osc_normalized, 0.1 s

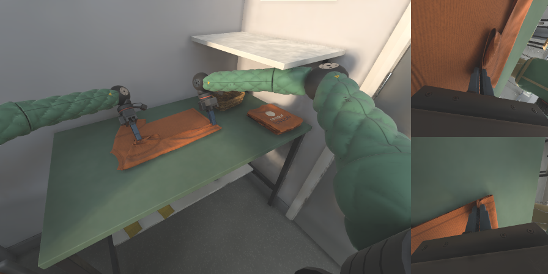R 817 -330 23, -47 -13 -87, -84 -23 48, 4. L 818 36 26, -66 -18 -73, -70 -19 68, 4. Base. Head -21 38. Camera 146 -34 510, 73 -28 -62, -35 -94 0

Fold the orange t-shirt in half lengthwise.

[0.000, 0.000, 0.000, 0.000, 0.000, 0.000, 0.88, 0.000, 0.000, 0.000, 0.000, 0.000, 0.000, 0.89, 0.000, 0.000, 0.000, 0.000, 0.000]
